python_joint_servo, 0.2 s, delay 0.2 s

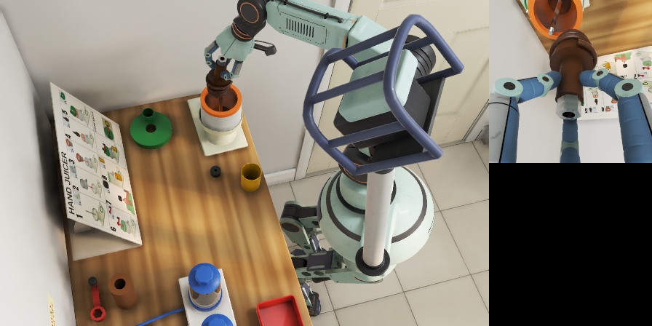R joints 18 -16 106 11 61 -93, 381 -84 385, 34 1 -94, 29 95 12, 23, tips 0 -20 146, 17 10 146, -17 9 146. Torso joints 186. Base. Camera 113 863 1570, 10 -50 -86, -97 -26 4
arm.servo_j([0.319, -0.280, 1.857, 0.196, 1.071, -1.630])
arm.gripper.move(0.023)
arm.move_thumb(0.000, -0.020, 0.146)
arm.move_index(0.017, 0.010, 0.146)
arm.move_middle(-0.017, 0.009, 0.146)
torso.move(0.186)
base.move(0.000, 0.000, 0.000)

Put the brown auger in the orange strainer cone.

arm.servo_j([0.406, -0.173, 1.753, 0.203, 1.159, -1.734])
arm.gripper.move(0.009)
arm.move_thumb(0.000, 0.001, 0.134)
arm.move_index(-0.010, -0.006, 0.128)
arm.move_middle(0.010, -0.006, 0.128)
